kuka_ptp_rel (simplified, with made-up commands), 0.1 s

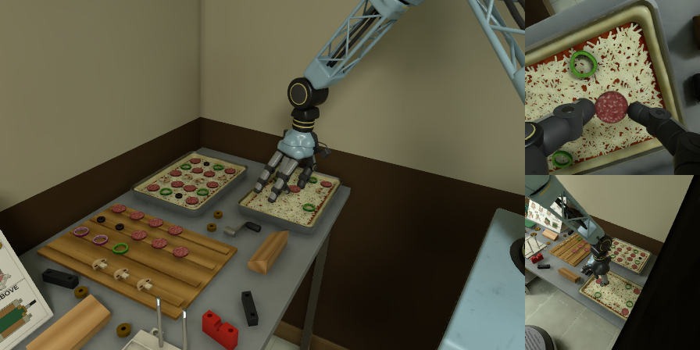R joints 42 48 21 102 -26 35 -83, 668 -285 980, 1 2 -100, 22 98 2, 34, tips 0 -31 175, 30 112 166, 0 26 178, -30 113 167. Torso joints 667. Camera 175 573 1515, 51 -72 -46, -79 -61 8

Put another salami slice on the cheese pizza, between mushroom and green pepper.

PTP_REL {A1 1.82, A2 0.71, A3 0.08, A4 -0.70, A5 -0.23, A6 0.08, A7 -2.05}
GRIP(19.5)
